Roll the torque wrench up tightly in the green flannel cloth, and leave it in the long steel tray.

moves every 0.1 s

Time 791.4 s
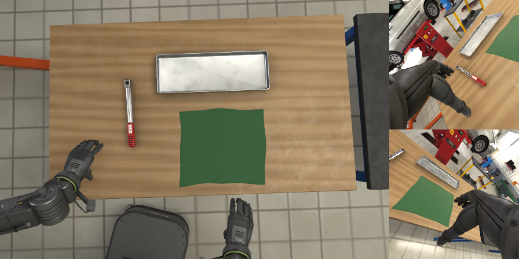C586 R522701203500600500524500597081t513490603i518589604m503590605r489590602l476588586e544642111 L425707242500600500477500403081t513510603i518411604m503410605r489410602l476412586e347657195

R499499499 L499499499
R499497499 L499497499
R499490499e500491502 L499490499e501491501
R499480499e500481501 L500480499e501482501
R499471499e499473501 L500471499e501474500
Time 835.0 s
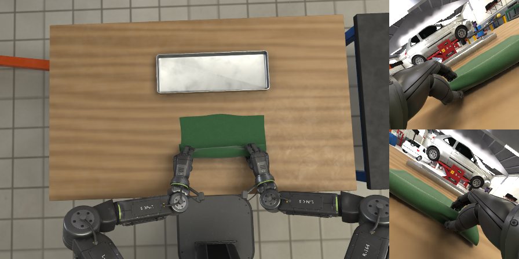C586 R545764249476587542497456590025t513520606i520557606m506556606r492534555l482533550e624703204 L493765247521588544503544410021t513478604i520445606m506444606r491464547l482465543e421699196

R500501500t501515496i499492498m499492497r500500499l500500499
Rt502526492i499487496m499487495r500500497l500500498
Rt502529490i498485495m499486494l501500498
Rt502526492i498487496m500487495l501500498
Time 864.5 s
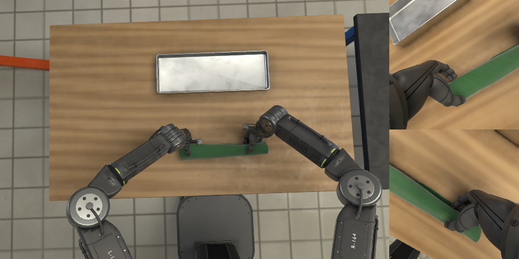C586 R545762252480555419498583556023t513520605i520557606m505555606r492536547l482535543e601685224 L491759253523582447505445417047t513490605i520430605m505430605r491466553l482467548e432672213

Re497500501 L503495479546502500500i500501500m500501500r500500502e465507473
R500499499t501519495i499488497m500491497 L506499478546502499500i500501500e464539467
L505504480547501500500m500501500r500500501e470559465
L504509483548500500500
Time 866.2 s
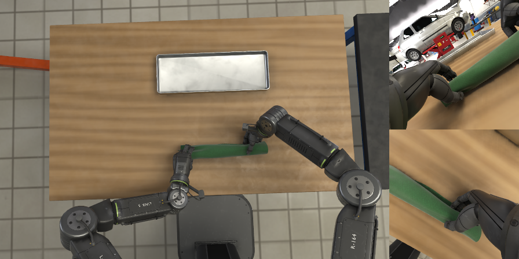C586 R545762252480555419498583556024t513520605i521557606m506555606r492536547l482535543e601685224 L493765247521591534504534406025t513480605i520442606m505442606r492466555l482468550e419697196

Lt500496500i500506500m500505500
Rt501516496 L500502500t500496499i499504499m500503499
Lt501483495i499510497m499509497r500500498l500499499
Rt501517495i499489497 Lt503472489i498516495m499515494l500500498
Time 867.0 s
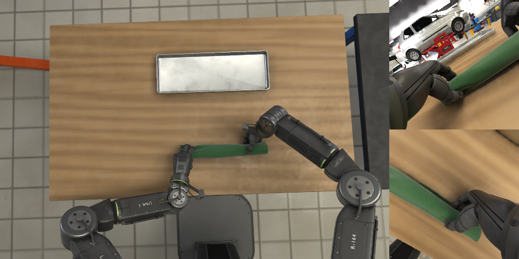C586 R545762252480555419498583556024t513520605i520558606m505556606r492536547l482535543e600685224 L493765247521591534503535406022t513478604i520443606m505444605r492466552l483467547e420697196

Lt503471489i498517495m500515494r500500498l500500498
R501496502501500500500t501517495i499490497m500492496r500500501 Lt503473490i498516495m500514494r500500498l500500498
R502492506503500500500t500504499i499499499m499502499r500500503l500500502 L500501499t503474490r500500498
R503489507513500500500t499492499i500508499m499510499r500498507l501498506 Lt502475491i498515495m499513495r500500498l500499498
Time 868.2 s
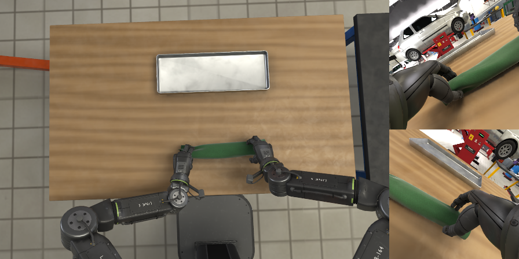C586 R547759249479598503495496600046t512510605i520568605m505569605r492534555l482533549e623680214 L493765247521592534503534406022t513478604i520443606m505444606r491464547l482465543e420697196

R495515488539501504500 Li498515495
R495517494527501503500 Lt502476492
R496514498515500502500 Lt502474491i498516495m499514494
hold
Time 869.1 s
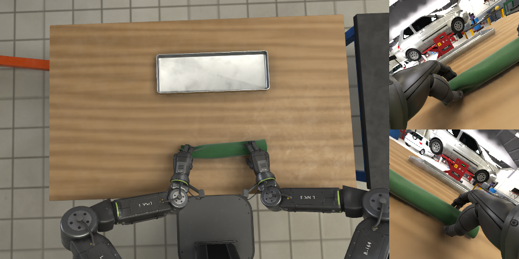C586 R545764248476591533496465594046t512510605i520568605m505569605r492534555l482532550e622695210 L493765247521592534503534406022t513478604i521443606m505444606r491464547l482465543e420697196

R500502502t500507500i500493500m500493500
R500502502t500512500i500488500m500488500
R500502502t500512500i500488500m500488500
Rt500511500i500494500m500489500
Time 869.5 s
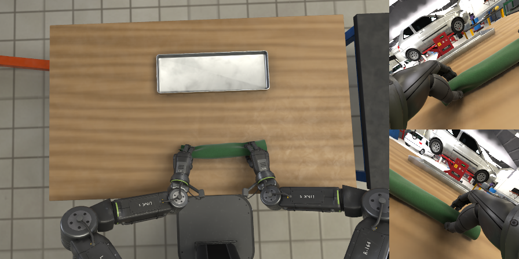C586 R545765249476591533496465594027t512520605i520559606m505559605r492534555l482532550e622695210 L493765247521592534503534406022t512478604i521443606m505444606r491464547l482465543e420697196

Rt500504500i500493500m500494500
R500502499t500506499i499494499m500496499
Rt502519494i498487497m499489496r500500498l501501499
Rt503530488i497482494m499484493l501500498
Rt503531488i498481494r500500497l501500498
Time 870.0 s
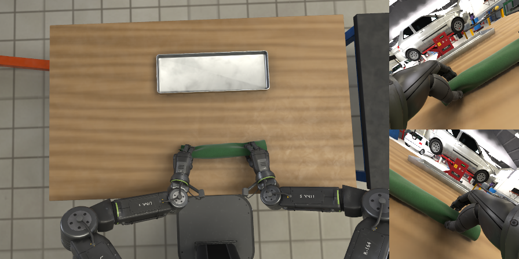C586 R545765249476591533497465594025t513520605i520558606m505558606r492534554l482533549e622695210 L493765247521592534503534406022t512478604i521443606m505444606r491464547l482465543e420697196

Rl500500498
Rr500500498l500500498
Rt502529489i497482495r500500498l500500498
Rt502528490i497483495m499486494r500500498
R499502498t502527491r500500498l501501498 L500501498 B501500500
R499502496t502526492i497484496m499487495r499500498 L500501496 B503500500
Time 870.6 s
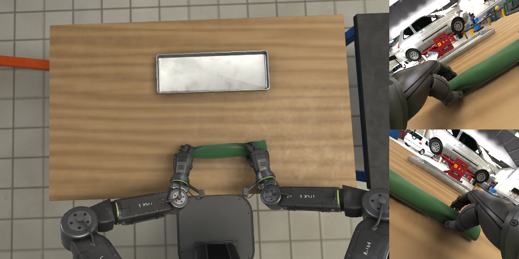C586 R545765249476591533497465594025t513520605i521558606m506557606r492534550l482533545e622695210 L493765247521592534503534406022t512478604i521443606m505444606r491464547l482465543e420697196

R499502493t502525492r499500498l500501498 L500501493 B506500500
R499502490i498485496r500501498 L500501491 B508500499
R499502487t502524492 L500501488e499501498 B510500499
R500502485r500501499l500501499 L500501485e499501498 B513500499
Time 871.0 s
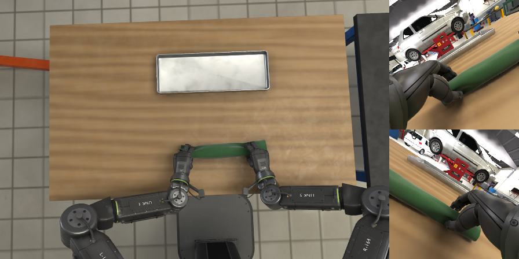C586 R545765250476591533497465594025t513520605i521558606m506557606r492534548l482534544e622696213 L493765247521592534503534406022t512478604i521443606m505444605r491464547l482465543e419698199

R500502483t502523493m499488496r499501499 L500501483 B515500500
R500502482t502524493e500503499 L500501482 B515500499
R499502481 L500501481 B515500499
R499502481m499488495r500501500 L500501481 B515500499
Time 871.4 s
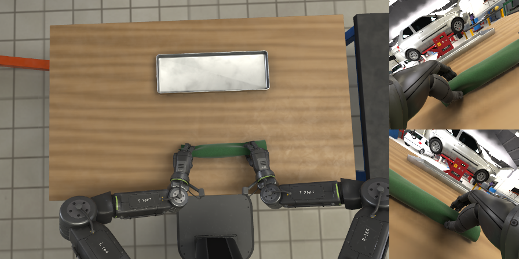C586 R545765250476591533497465594025t513519605i521557606m505556606r491535547l482535543e623697218 L493765248522592534503534406022t512478605i521443606m505444605r491464547l482465543e418698204

R500502482 L500501482 B514500499
R500502483 L500501483 B513500499
R500502485 L500501486 B511500500
R500502488 L500502488 B508500500
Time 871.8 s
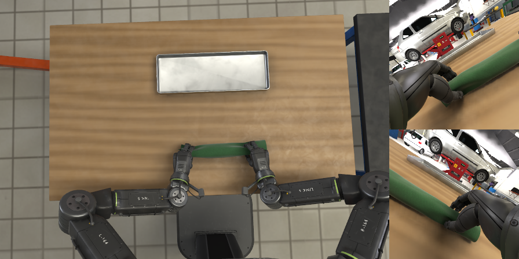C586 R545765250476591533497465594025t513519605i521557606m505556606r491536547l482535543e623699222 L493765248522592534503534406022t512478604i521443606m505444605r491464547l482465543e417700207

R500502491 L500501491 B505500500
hold
hold
hold
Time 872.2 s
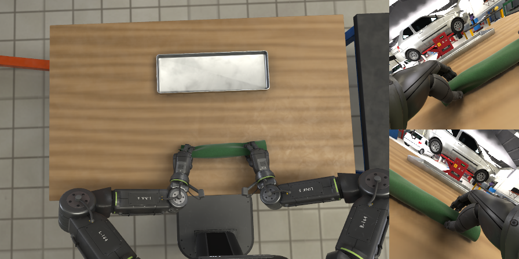C586 R545765250476591533497465594025t513520605i521557606m505557606r491536547l482535543e623699223 L493765247522592534503534406022t512478605i521443606m505444605r491464547l482465543e416700208

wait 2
R500500499 L500500499
hold
R500500499
R500499499 L500499499
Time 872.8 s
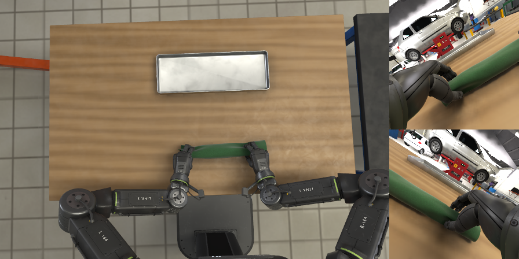C586 R545765250476591533497465594025t513519605i521557606m505556606r491536547l482535543e623699223 L493765247522592534503534406022t512478605i521443606m505444605r491464547l482465543e416700208

R500496499 L500495500t503474491
R500491500e504500496 L500490501m500513495e496499496
R499483502e508499493 L500482503t503474491e494498494
R499476505t502524493i498487496e511498491 L500475507t503474491i498513496
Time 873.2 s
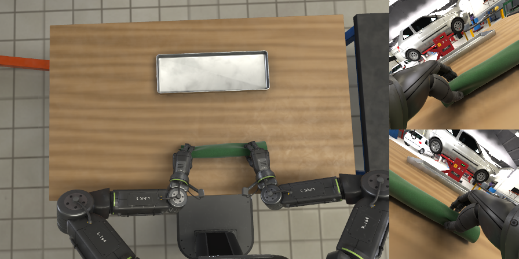C586 R545762250476591533497466594025t513518605i520556606m505555606r491536547l482535543e625699222 L493762248521592534503534406022t512480605i521445605m505445605r491464547l482465543e415700207

R499471514m500490496e510493494 L500471514t503475491
R499469524500500500500t502524493e507487500 L500469525t503475492m499511496
R499471536e504481506 L500470536t503476492
R498472545t502523493i498488496e499478511 L499472545i498512497
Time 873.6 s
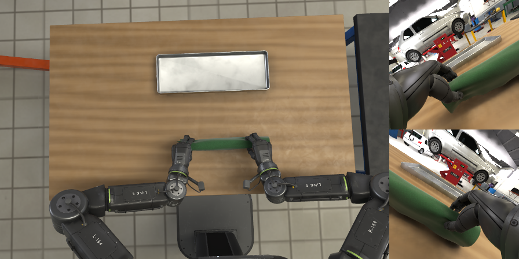C586 R544753257476592532497466594025t513518605i520556606m505555606r491536547l482535543e627696221 L493753255521592534503534406022t512480605i521445605m505445605r491464547l482465543e414695208

R496476553m500491496e495478514 L497477552t503476493m500510496
R495481557500499500500e490480516 L495482557500499500500t503477493i498511497
R493487561t502525493m500491496e485484518 L494487561
R493491564500500500500t502527492i499487496m499490496e480489519 L493491565t503478494
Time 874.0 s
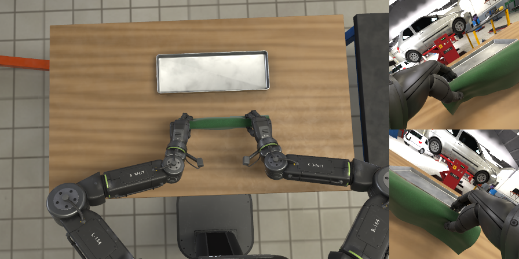C586 R543747278476592532496467594025t512518605i520555606m506555605r491536547l482535543e625689226 L491747276521592533503533406022t511480605i520445606m505446605r491464547l482465543e416689213

R493494567499500500500e477490520 L493494566499500500500t503479494m500509497
R493495567e471491522 L492495567i499510497
R493495567e468493522 L492495567
R492496566500500500500e464494522 L492496567
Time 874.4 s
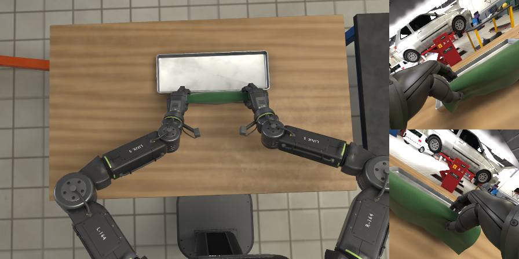C586 R540746301477592530496468595025t512518605i521555606m505555605r491536547l482535543e616686233 L489746299521592532503532405022t512481605i521445606m506446606r491464547l482465543e422685221

R493499564e461497521 L492498565500499500500t502480495
R493502562500500500500e458499519 L493502562m499508497
R494508556e455505517 L494508556499500500500
R495512549500500500500e453508514 L494511549500500500500i498509497
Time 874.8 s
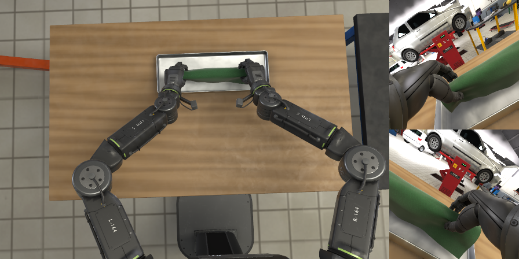C586 R538748322476593529496469595025t512518605i521555606m505555605r491536547l482535543e603685239 L487748319521593530503530405022t512481605i521446606m505446606r491464547l482465543e433684229

R496512537 L495511537
R497509525 L497508525t502480495
R499505512 L498504513
R500501504
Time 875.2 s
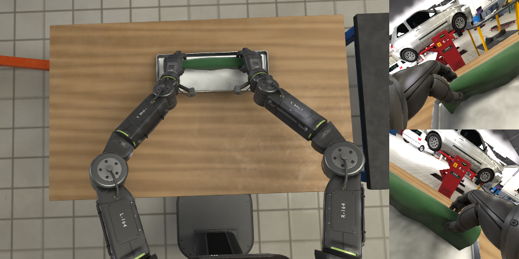C586 R537751330476593529496470595025t512518605i521555606m505555605r491536547l482535543e593687241 L486751328522593531503531405022t511481605i520445606m505446606r491464547l482465543e442686233

Rt503526492
hold
hold
hold
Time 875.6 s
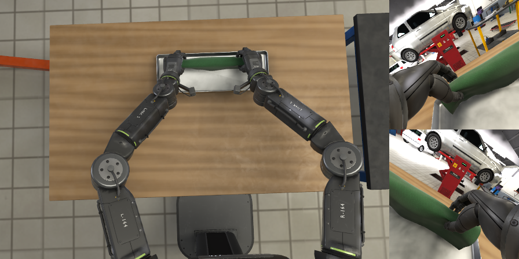C586 R537751331476593529496469595025t512518605i521555606m505555605r491536547l482535543e592688241 L485751329521593531503531405022t511481605i520445606m505446606r491464547l482465543e443686233

hold
R501499497 L501499497
hold
hold
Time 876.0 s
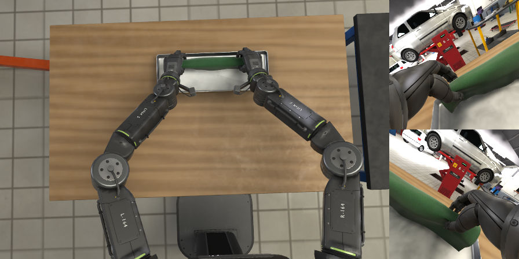C586 R537752331476593529496469595025t512518605i521555606m505555606r491536547l482535543e592688241 L486751329521593531504531405022t511481605i520445606m505446606r491464547l482465543e443686233

hold
hold
hold
Ri498488496
hold
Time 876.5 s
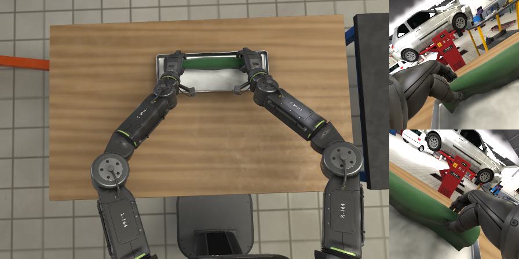C586 R537752331476593529496469595025t512518605i521556606m505555606r491536547l482535543e592688241 L486752329521593531503531405022t511481605i520445606m505446606r491464547l482465543e443686233

R500501497 L500501497
R500505497 L500505497
R500511496 L499511496
R500517495t502526492i498487496 L499518495499499500500
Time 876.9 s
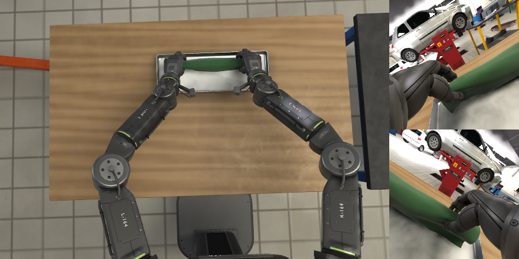C586 R537754330476593529496469595025t512518605i521556606m505555606r491536547l482535543e592689241 L485754328521593531503531405022t511481605i520445606m505445606r491464547l482465543e443687233

R499519493499500500500 L499520493498499500500
R500518491497500500500 L499519491497499500500
R500514488496500500500 L500515487496500500500
R501511485495500500500 L500511485495500500500
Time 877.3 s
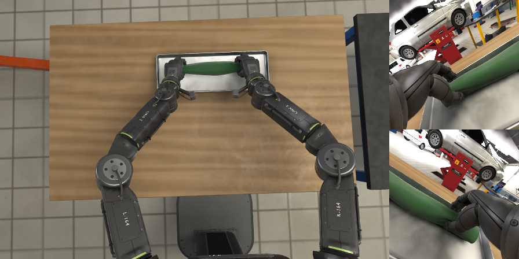C586 R536761328476594526496472596025t512518605i521556606m505555606r491536547l482535543e591693240 L485761326521594528504527404022t512481605i520446606m505445606r491464547l482465543e444691232

R501509484495500500500 L500508484495500500500
R501507484495500500500 L501507484495500500500
R501506486495500500500 L501506486495500500500
R501507489t502526492m500488495e499497502 L501506489
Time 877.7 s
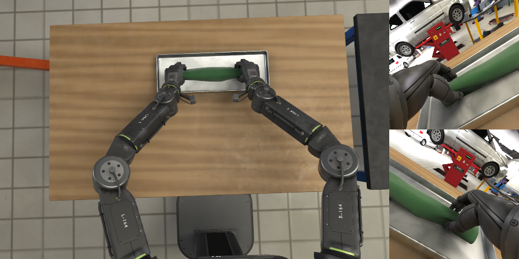C586 R537762323476595521496478597025t512519605i521556606m505556606r491536547l482535543e592693240 L485762321521595523504522403022t512480605i520445606m505445606r491464547l482465543e442690232

R501506493t503527491i497486496e498498502 L500505493t502480494
Re497499502 Li499511497
R500503497 L500503498499500500500t502479494m500510496
Rt502527491i498484495m499487495 Lt502478494i498512497m500511496
